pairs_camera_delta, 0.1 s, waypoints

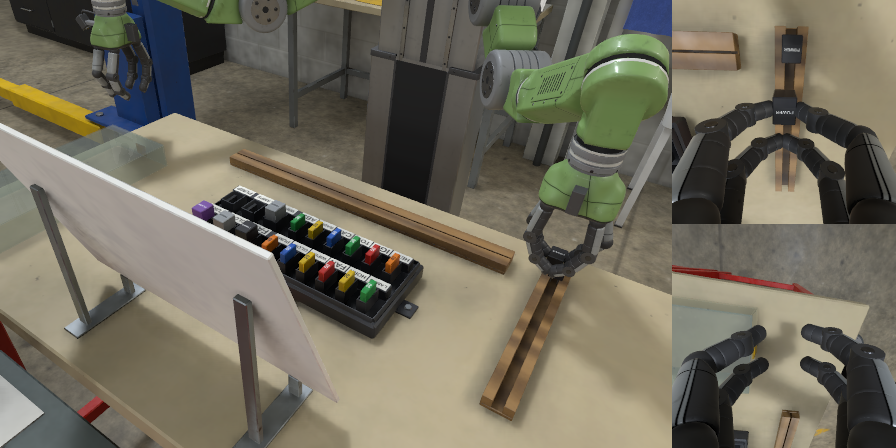R -436 -284 1054, -4 80 59, 39 -54 75, 32, tips 18 -24 146, 18 24 146, -18 24 146, -18 -24 146. L 299 50 689, -4 81 59, 84 35 -42, 14, tips 18 15 145, 18 -15 146, -18 -5 145, -18 3 145. Base. Camera 530, 4 -80 -59

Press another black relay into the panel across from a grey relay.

R: position x=+0 y=+0 z=+0 rotation rx=-0.3 ry=+0.4 rz=+0.3 grip=+1 thumb thumb_x=+0 thumb_y=+0 thumb_z=+0 index index_x=+0 index_y=+0 index_z=+0 middle middle_x=+0 middle_y=+0 middle_z=+0 ring ring_x=+0 ring_y=+0 ring_z=+0 | L: position x=-109 y=-44 z=+16 rotation rx=+0.3 ry=+0.1 rz=+0.0 grip=-14 thumb thumb_x=+0 thumb_y=-38 thumb_z=-26 index index_x=+0 index_y=+52 index_z=-44 middle middle_x=+0 middle_y=+48 middle_z=-48 ring ring_x=+0 ring_y=-48 ring_z=-49 | base forward=-1 left=+0 turn_left=+0.0
